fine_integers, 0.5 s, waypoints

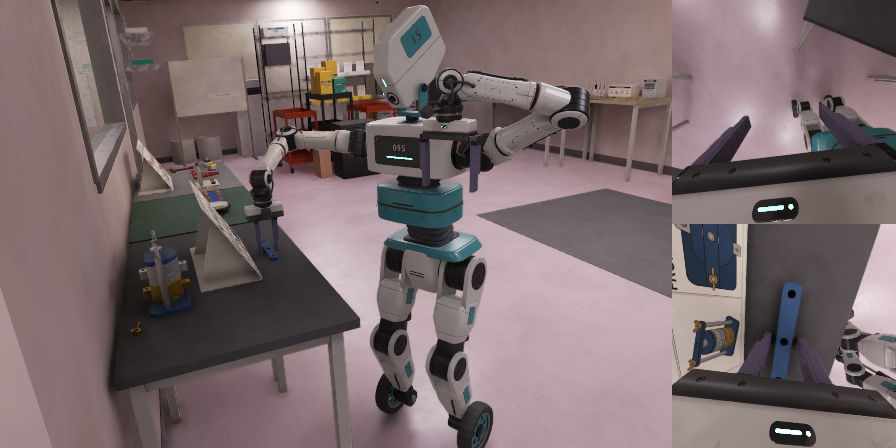R 399 -410 874, 0 0 -100, -89 45 0, 48. L 312 276 1173, 0 0 -100, 0 -100 0, 128. Base. Camera 1404 916 1498, -68 -66 -32, -68 73 -7
39891,-41019,87414,16479,-26727,57,4757,31192,27619,117309,31415,4,1,12800,0,0,0

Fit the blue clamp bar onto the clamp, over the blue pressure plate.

39879,-41019,87421,16480,-26733,52,1757,31238,27658,117310,31416,6,-1,12800,-22,-5,1
